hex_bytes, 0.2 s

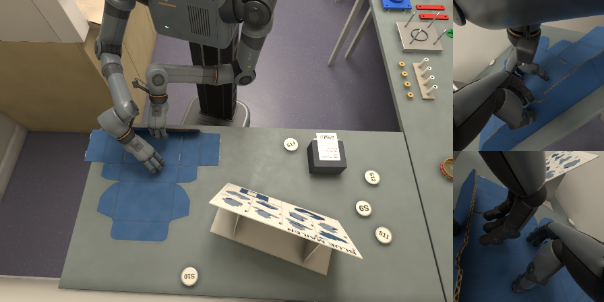R -308 1002 425, 1 100 -1, 77 -2 -64, 85, tips 17 -4 124, 28 97 125, 6 97 124, -17 97 121. L -277 958 530, -1 100 3, 9 -3 100, 19, tips 17 -30 122, 25 -65 124, 6 -68 124, -14 -65 121. Base. Camera 1020, -1 91 41, 100 1 0

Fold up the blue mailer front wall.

8008008008008008001ED8008008008008008008008118008008008008118BA8597187DD868D4D7FF7EA7FC8008147FE8008247FE7F9815801800800800
